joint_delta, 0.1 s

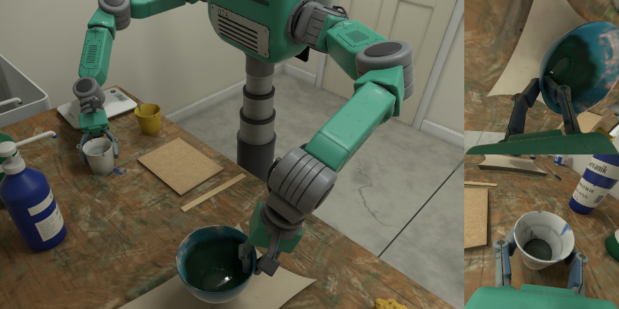R joints 88 7 62 63 15 -16 79, 660 113 45, 29 87 -40, 95 -32 0, 69. L joints 110 61 56 53 121 73 -144, 586 657 110, 22 -19 -96, 74 -60 29, 4. Torso joints 310. Base. Camera 858 952 678, -48 -62 -62, -79 61 0

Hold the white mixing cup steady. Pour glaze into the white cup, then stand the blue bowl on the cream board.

R500500499500500500501497 L500500500500500500500496 B500500500
